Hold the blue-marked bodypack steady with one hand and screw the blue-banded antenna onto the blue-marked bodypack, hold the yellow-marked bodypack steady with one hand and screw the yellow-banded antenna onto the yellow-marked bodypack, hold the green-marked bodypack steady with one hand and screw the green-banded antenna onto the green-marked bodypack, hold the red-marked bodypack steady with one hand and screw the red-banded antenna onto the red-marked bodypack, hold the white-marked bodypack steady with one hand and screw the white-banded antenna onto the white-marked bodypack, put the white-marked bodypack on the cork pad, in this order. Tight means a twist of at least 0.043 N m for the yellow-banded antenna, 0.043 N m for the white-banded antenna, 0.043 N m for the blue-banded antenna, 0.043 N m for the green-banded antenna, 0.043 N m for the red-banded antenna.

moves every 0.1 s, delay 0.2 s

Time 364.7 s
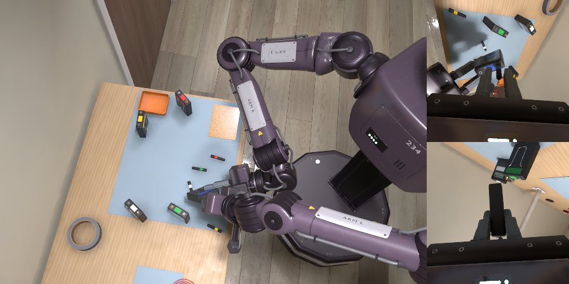C568 R494778326406532488526547416021e516738412 L495761317456584533410456492020e596676270

L502499500525453482500
L502499500525454482500
L501499500524454482500
L501499500524453482500
L502499500525453482500
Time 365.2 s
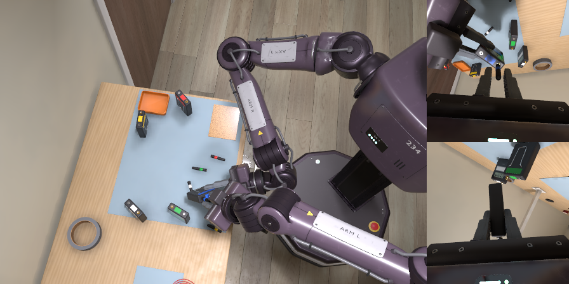C568 R494778326406532488526547416021e516738412 L495761317456584533450508414020e594686263

L502499500525453482500e497519496
L502500500524453482500
L502499500524454482500
L502499500525454482500
L501499500525453482500
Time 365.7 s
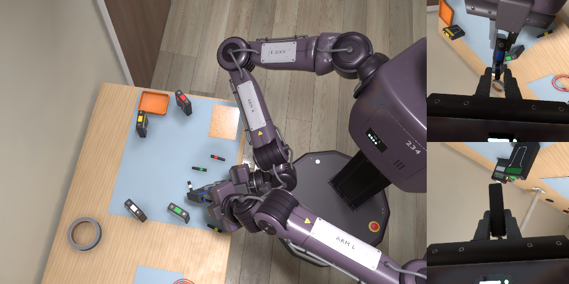C568 R494778326406532488526547416021e516738412 L495761317456584533542551425020e593697260

L501500500525453481500
L502500500524453481500e496515503
L502499500524453482500
L502499501524454482493
L502499500525453482500
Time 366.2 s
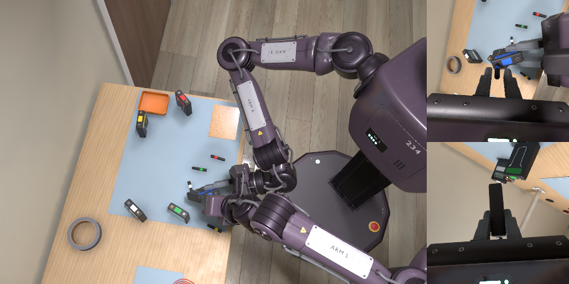C568 R494778326406532488526547416021e516738412 L495761317456584533590541516020e591708259

L502499500523456483500
L502499500514473489500
L502499500505491497495
L502499500501499500500
L502499500500501500497
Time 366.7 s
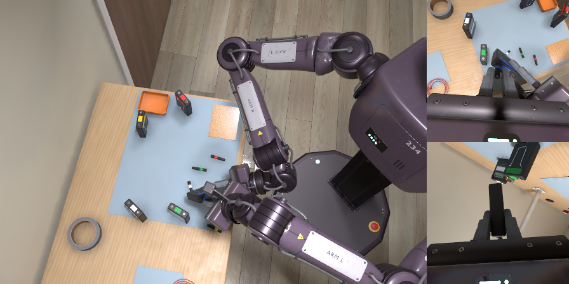C568 R494778326406532488526547416021e516738412 L495761317456584532555496584013e590716261

hold
hold
L502499501490519508500
L502499501480539516500e502484497
L502499500476546518500
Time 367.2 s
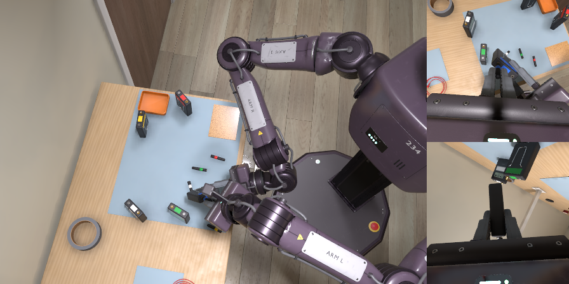C568 R494778326406532488526547416021e516738412 L495761317456584533554495584008e590716261

L502499500476546518500
L502500500476546518500
L502499501476545518500
L502499501476545518500
L502499501476546518500
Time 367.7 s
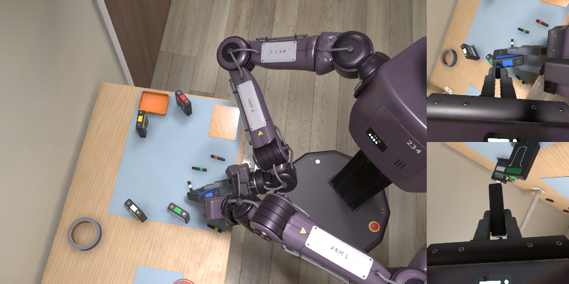C568 R494778326406532488526546416021e516737412 L495761317456584533590543511008e592707259

L502500500476546518500
L503500500476546518500e501480505
L503500500476545518500
L502499501476545518500
L502499501475546518500
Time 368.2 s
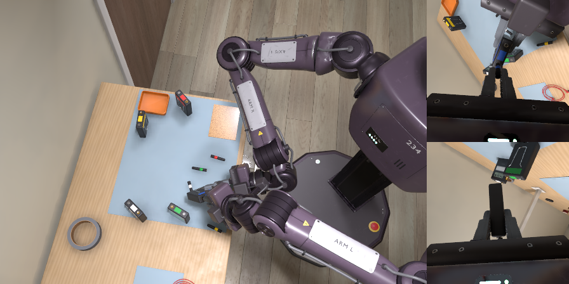C568 R494778326406532488527547416021e516737412 L495761317456584533541551424008e593697260

L503500500475546518500
L503500500476545518500
L502500500476545518500
L502500500476546518500e500481513
L502500500476546517500
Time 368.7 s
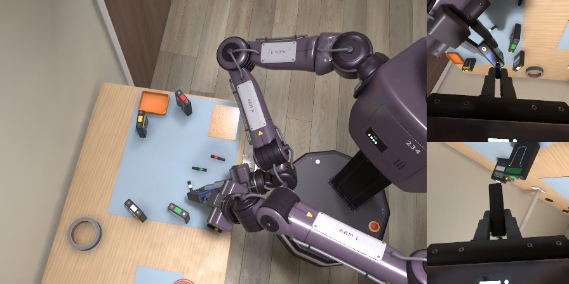C568 R494778326406532488527547416021e516738412 L495760317456584533451508413008e594687263

L502500500476545518500
L502500500476545518500
L503500499475545518500
L502499499475545518512
L502500500476545517500
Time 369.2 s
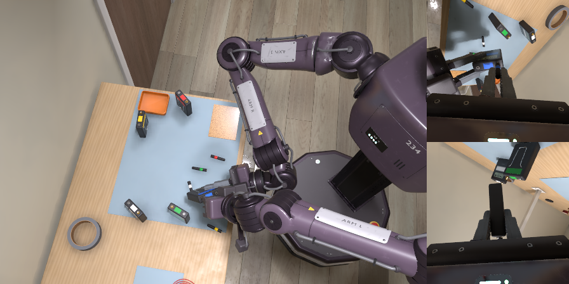C568 R494778326406532488527547416021e516738412 L495761317456583533410457489008e596676270

L502500500477542516500
L502499500486526510500
L501498499497506503500
L501499499510481493500
L501499499521461485500
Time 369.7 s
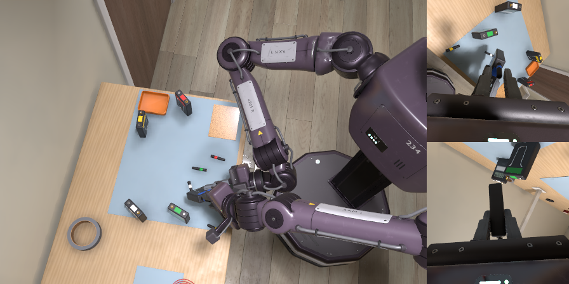C568 R494777326406532488526546415021e516738412 L496761317456584533447447566020e596669278

L501498499525453482500
L502499500525452481500
L502499501525452481500
L501499500525452481500
L502499500525451481500e497518490
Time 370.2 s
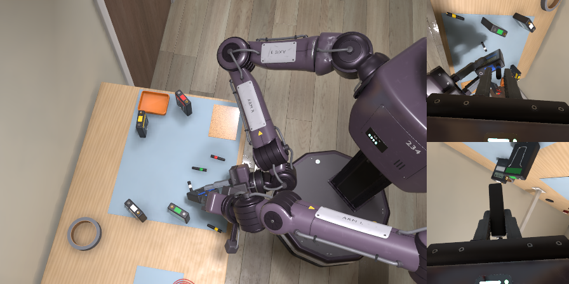C568 R494778326406532488526547416021e516738412 L495761317456584533411454499020e596676270

L502499500525451482500
L502499500525452482500
L501499499525452482500
L501499500525452481500
L502499500525452481500
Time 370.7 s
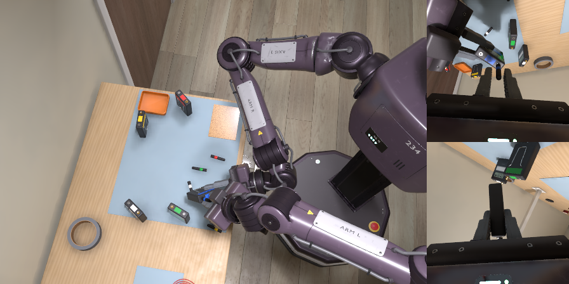C568 R494778326406532488526547416021e516738412 L496761317456584533448506415020e595686263

L502499500525452482500
L502500500525452482500e496520497
L502500500525452481500
L501499500525452482500
L501499500525452482500
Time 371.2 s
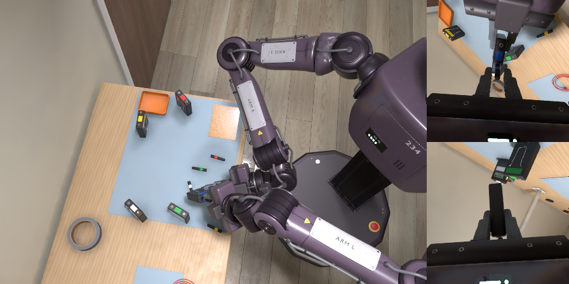C568 R494778326406532488526547416021e516738412 L495761317456584533542551425020e593698260

L502499500525452481500
L502499500526452481500e496516503
L502499500525452482500
L502499500525452482500
L502500501526452481493
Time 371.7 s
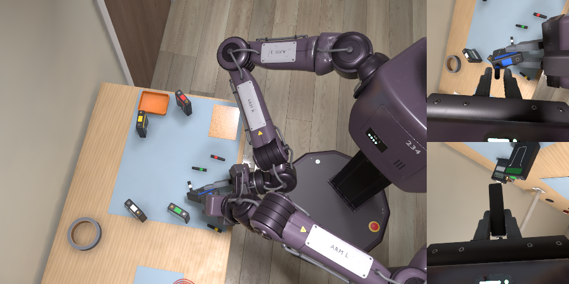C568 R494778326406532488526547416021e516738412 L495761317456584533590540518020e591708259

L501500500525452481500
L501499500523456483500
L502499500515473489500
L502499499505490496495
L502499500
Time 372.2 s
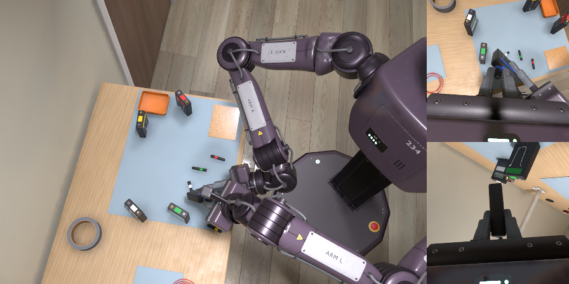C568 R494778326406532488526547416021e516738412 L495761317456584533542487590013e590717261

L502499500500500501497
hold
hold
L502499500489521508500e500490499
L502499500478541516500
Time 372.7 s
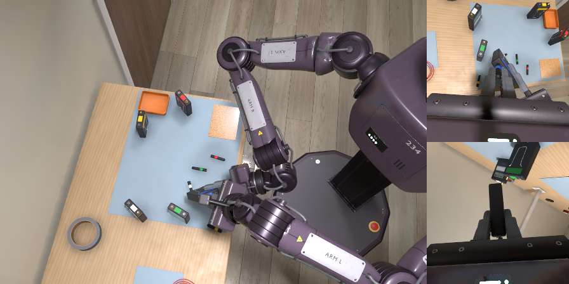C568 R494778326406532488526547416021e516738412 L495761317456584533533481593008e590718261

L502499500475548519500
L502499501475548519500
L502499500474548519500
L502499500474548519500
L502499500475548519500e502479500
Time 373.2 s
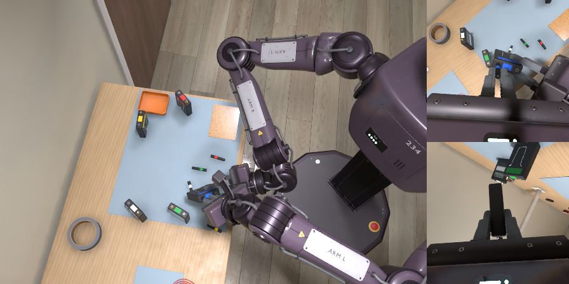C568 R494778326406532488526546415021e516738412 L495761317456584533583524550008e591712260

L502499501475548519500
L502499501474548519500
L502500501474549519500
L503500501475548519500
L503500501475548519500
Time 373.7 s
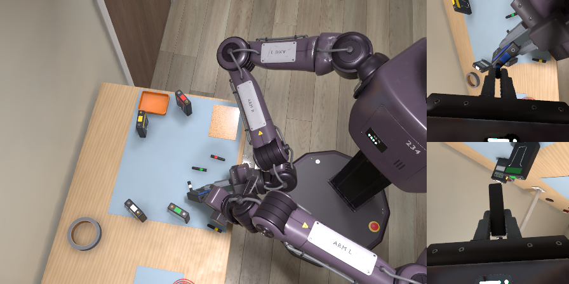C568 R494778326406532488527546416021e516738412 L495761317456584533568555451008e592701259

L503499500474548519500
L502500500474548519500
L502500500475548519500e501478510
L502500500475548518500
L503500500474548519500
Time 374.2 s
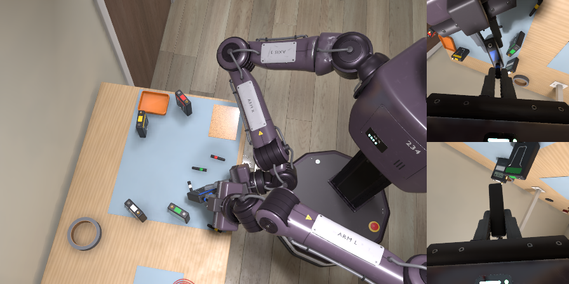C568 R494778326406532488527547416021e516738412 L495760317456584533478525406008e594690261

L503500500474548519500
L502499500474548519500
L502499501475549519500
L502499501475549519500
L502499501474548519517
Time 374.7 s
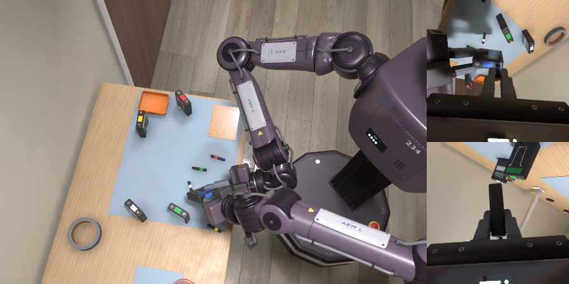C568 R494777326406531488526546415021e516738412 L495761317456584532413468464009e595679268

L502499501474548519500
L502500500476545517500
L502500500486528510500
L501498499495509504500
hold
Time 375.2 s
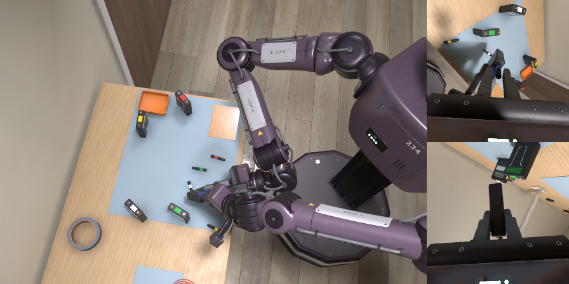C568 R494777326406532488526547416021e516738412 L496761317456584532441446560024e596670277

hold
hold
hold
L505493498
R501500500 L509486495
R498505503 L510483493
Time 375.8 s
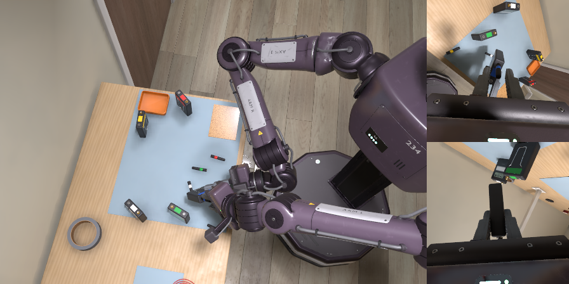C568 R494778326406532488526547416021e516738412 L495761317456584532448447567026e596669278

R493512508498501499500 L509485494
R479518519493507494500 L506490497
R468522529488513490500
R465522533485517488500
R466519532484518487500
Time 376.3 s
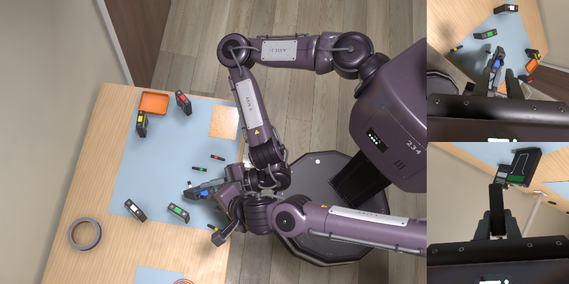C568 R489783330407535491524541412021e516736415 L499754314456584532448447567026e601665276

R468517531485519489500
R470517530485520490500
R472521529486520491500
R475529527489518493500
R483530519492514495500
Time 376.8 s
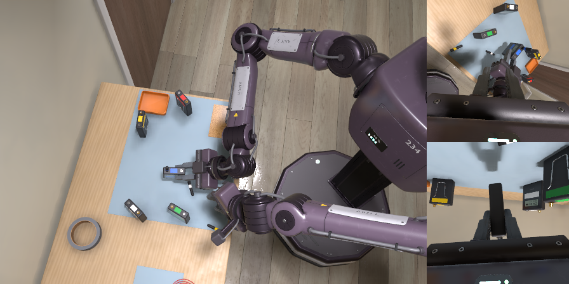C568 R469795348417556509496511401021e529749430 L499754314456584532448447567026e601665276

R493526508496507498500
R500517501e499502496
R502508500
R503504499500500500520
hold
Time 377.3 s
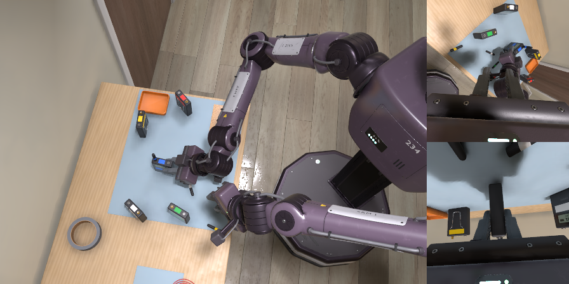C568 R461809356425564518476500403021e534757430 L499754314456584532448447567026e601665276

R502500500
R502500500
hold
hold
hold
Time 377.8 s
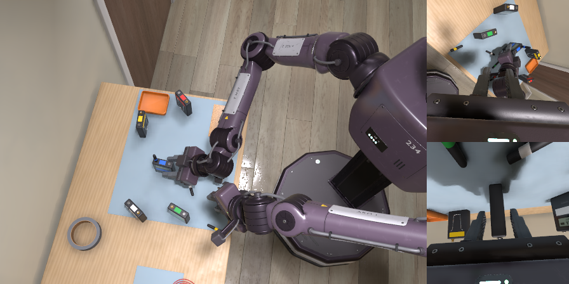C568 R461811356425564518476500403041e534757429 L499754314456584532448447567026e601665276

hold
R504494499 L502500497506494496500
R507488498 L502501494513488492500
R513478497 L502502489519481487500
R520471493500500500484 L502503486523476483500
R529476482498501497500 L502503486525474480500
R537485469496502495500 L502503486525474478500
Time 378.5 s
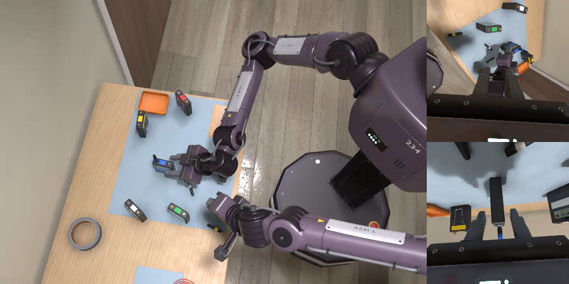C568 R465804355425564518476499403041e535758430 L499755311461582541427445541026e601670269

R540493462495503494500 L502503486524474476500
R539498459495503493500 L502503486522475474500
R539502458495503493500 L502503487521476473500
R539504458494503493500 L502502487521477473500
R539505458494503492500 L502502486520478471500
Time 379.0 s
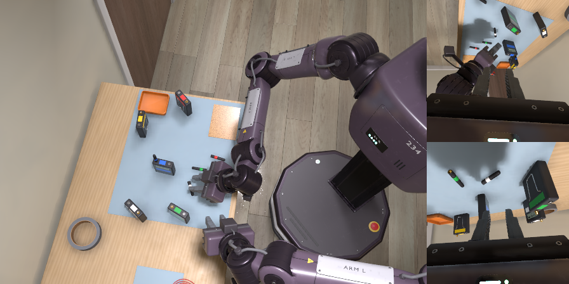C568 R485799337433573515472494404025e538767419 L499757303472575560404481478026e600685258

R539506458495503492500 L502502487518480471500
R539508458495504493500 L502501491513485478500
R536510460495504493500 L502501495507491486500
R526510471496502494500 L502499498503496494500
R514509484497501497500
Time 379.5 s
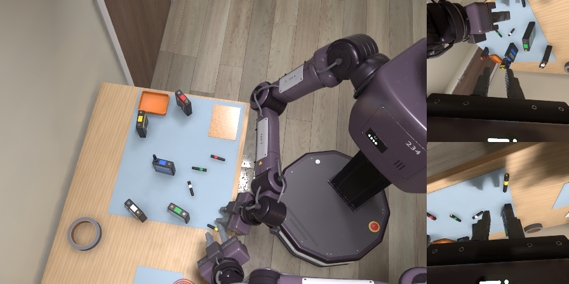C568 R506803313445583511464489407025e541774398 L499758296481565574423537449026e596698256

R506505494
L501500502
R500499500500500499500 L501500501
hold
hold
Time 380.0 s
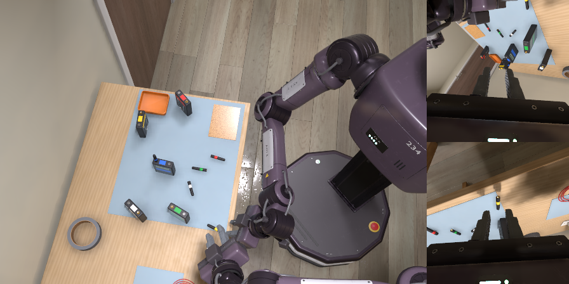C568 R511806306449585509462488408025e544776390 L500758296482564575425540448026e595699257

hold
hold
R501500502
L501499501
hold
hold
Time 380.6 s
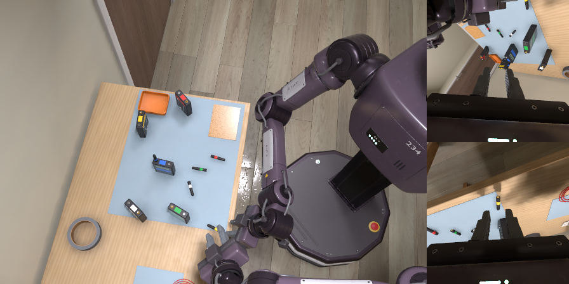C568 R511806307450586510462488408025e545776390 L499759296482564575425540448026e595699257

hold
R496507501
R490515502
R487521503
R486524503
R487522503
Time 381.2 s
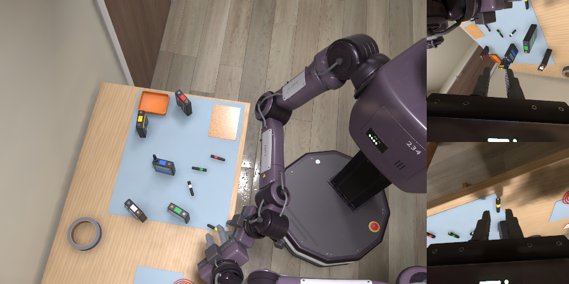C568 R508811307450586510462488408025e545776391 L499758296482564575425540448026e595699257

R490516502
R494510502 L502499501
R497505501500499501474
R500502501
hold
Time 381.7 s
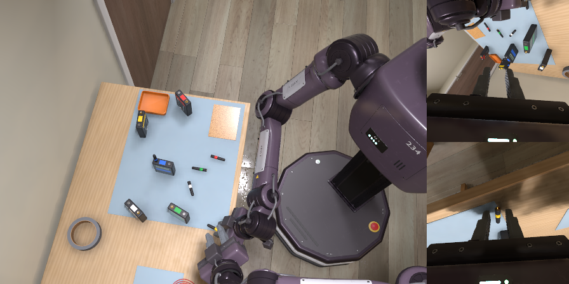C568 R502820308450586510462488408025e545776392 L499759297482564575425540448026e595699257

hold
hold
R500499500
hold
hold
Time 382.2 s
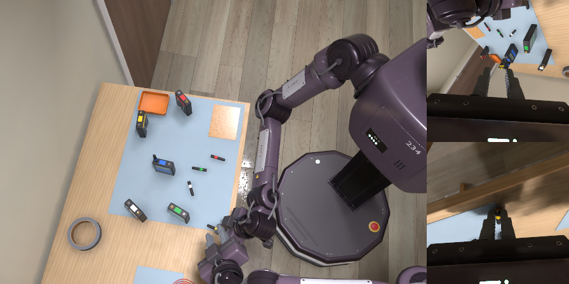C568 R502821308449585510463488408009e545776393 L499758296482564575425540448026e595699257

hold
R503494500
R504487500499499500500
R504475500499492502500
R503466500500484505500
R500462500500476508500
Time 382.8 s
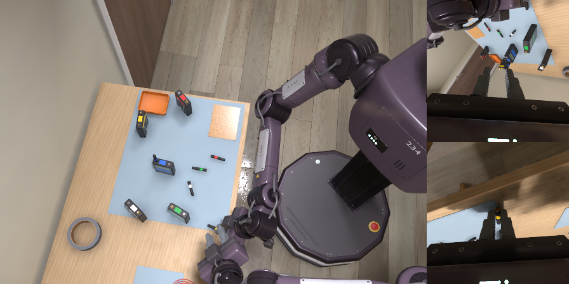C568 R503818308449586509463487408009e545776393 L499759296482564575425540448026e595699257

R498462501500469511500
R497464501501467515500
R496466500501468517500
R496468499502469519500e470462535
R497470498502470521500e459442533
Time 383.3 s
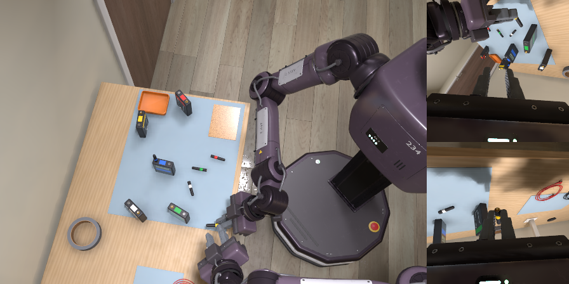C568 R502799308437575481513486402009e540772408 L499758297482564575425540448026e595699257

R497476500503474520500e464438527
R498480501503478519500e479452520
R498480500502480520500e488463515
R498478500502479524500e494473512
R497476501502479528500
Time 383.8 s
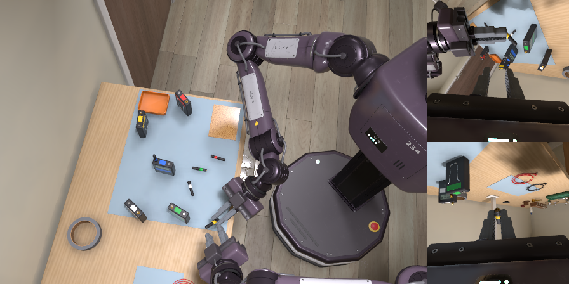C568 R500784308432552449563506422009e523744424 L499759297482564575425540448026e595699257

R497476501502481531500
R497478500501482531500
R498481498501485529500
R499484497500489525500
R500489496500493517500
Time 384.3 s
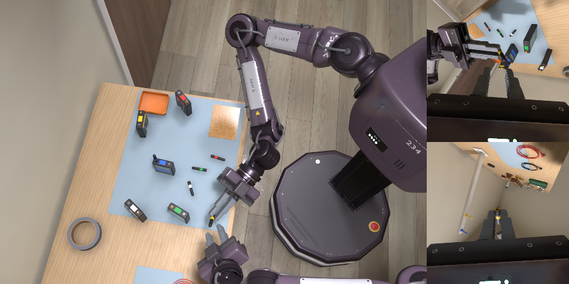C568 R498772308437520425574546450009e523735432 L499759297482564575425540448026e595699257

R500494496500496510500
R501497497
R501499499500500501500
hold
hold
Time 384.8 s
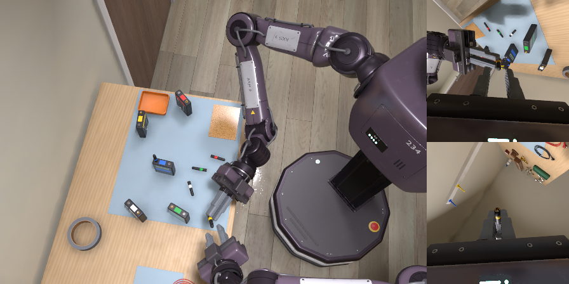C568 R497767307444503417564566459009e523735432 L499759297482564575425540448026e595699257

hold
hold
R503499499
R503499498
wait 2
L501504504
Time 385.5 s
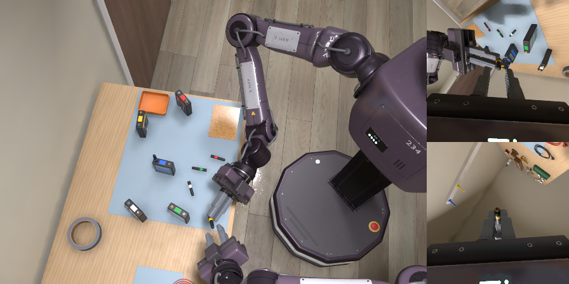C568 R497767306444503417563565459009e523735432 L499758297482564575425540448026e595698257

L499508509501501499500
L499510512
L499510512
L500506508
L501503504500500501474
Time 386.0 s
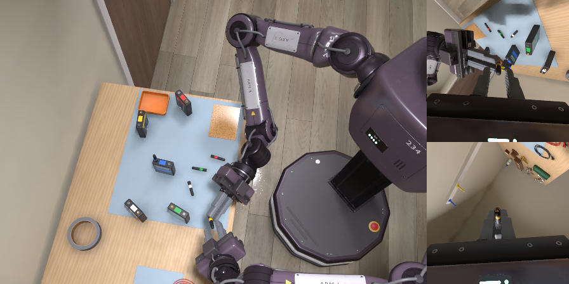C568 R497767306444503417563565459009e523735431 L498762301484564575425541449026e593701259

L502501502
hold
hold
hold
hold
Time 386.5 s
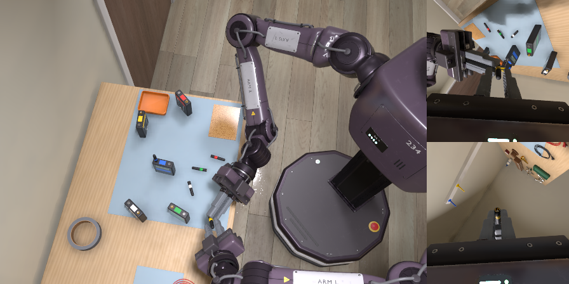C568 R497767306444503417563566459009e523735431 L498764302483564575424541449012e592702259

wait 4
L503499500
hold
hold
hold
R501500500500500500517
hold
hold
hold
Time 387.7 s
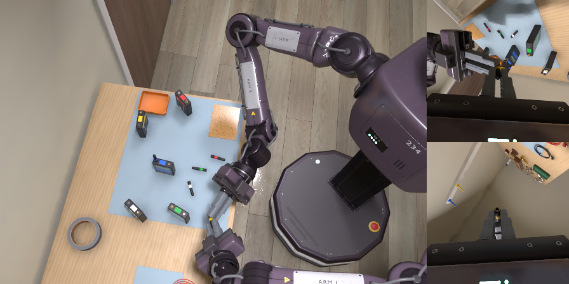C568 R497767306444503417564565459009e523735431 L498764302483564575424540448008e593702259

hold
hold
R505498505
R511498514
R508500527505503506540
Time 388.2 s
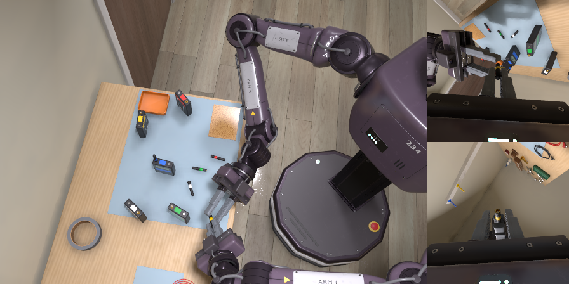C568 R497767306444503417564565459026e523735431 L498764302483564575424541449008e593702259

R496501539513508515540
R484503544519511521540
R477504542523513523540
R474505541525513523540e504490509
R474505540527513521540
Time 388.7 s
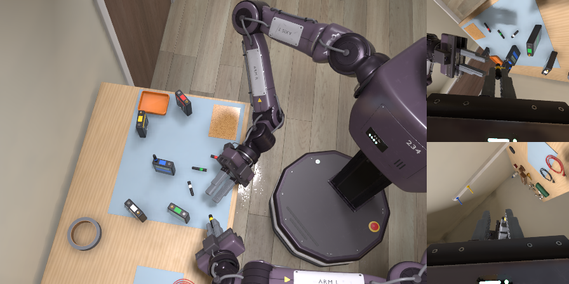C568 R496768323435505424546583467026e528731441 L498764303483564575424541449008e593702259

R473505540528513520533 L502499499
R473506540529512519500
R472506540531512517500
R472506540532512515500
R473506539532511513500
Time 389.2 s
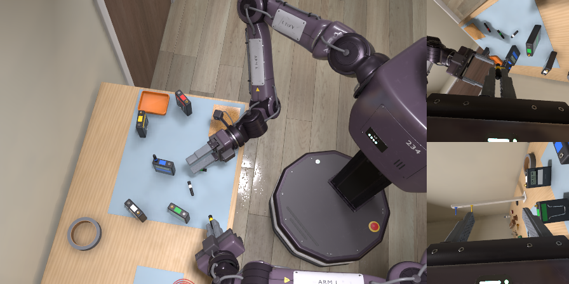C568 R481771345416510446505599510083e531726446 L498764302483564575424541449008e593702259

R473507539533511511500
R472507539534511510500
R473508539534511508500
R473509539534511506500
R473510538535510504500
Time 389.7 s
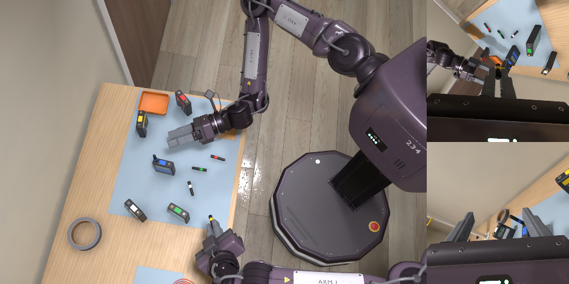C568 R464775367405514473491573568083e533724449 L498764302483564575424541449008e593702259

R473513537535510502500
R472516537534510500500
R477516530527507499500e494502493
R486514518516504499500e493502492
R495509507507502499500
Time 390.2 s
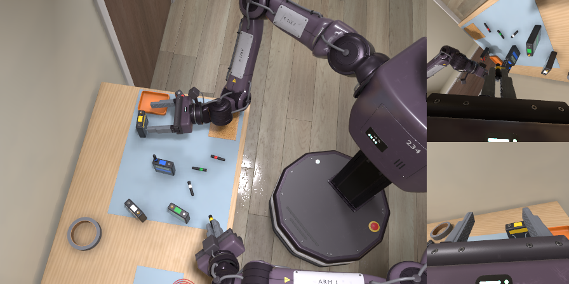C568 R448783389401516502504515599083e532725448 L498764302483564575424541449008e593702259

R500504502
hold
hold
hold
R498509500
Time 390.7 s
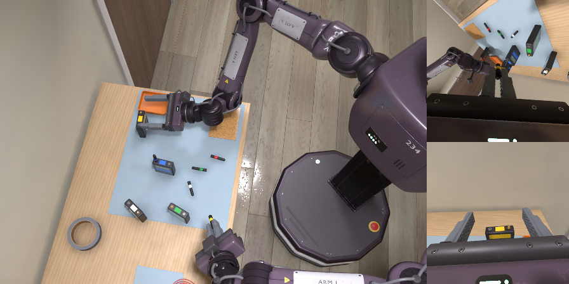C568 R444788394402517508508499600083e530725446 L498764302483564575424541449008e593702259

R494519500
R491527500
R490530500
R491527501
R493521501
